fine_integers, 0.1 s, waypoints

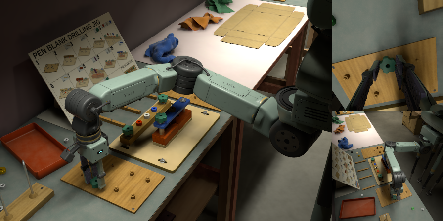R 673 326 888, 0 0 -100, 97 -25 0, 34. Base. Camera 58 920 1668, 44 -70 -56, -86 -52 -3
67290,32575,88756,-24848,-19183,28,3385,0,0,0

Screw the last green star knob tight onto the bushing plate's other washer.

67289,32574,90256,-24971,-19041,19,0,0,-36,-3
